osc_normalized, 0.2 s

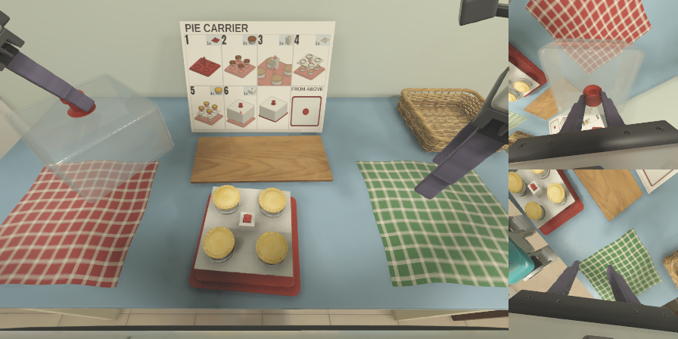R 340 -276 1038, 0 0 -100, 70 -71 0, 67. L 489 326 1067, 36 -19 -91, 49 87 1, 37. Base. Head 0 52. Camera 145 0 1296, 62 0 -79, 0 -100 0

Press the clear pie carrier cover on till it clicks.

[0.000, 0.000, 0.000, 0.000, 0.000, 0.000, -0.05, -0.151, -0.145, 0.034, 0.004, 0.009, -0.182, 1.00, 0.000, 0.000, 0.000, 0.000, 0.000]
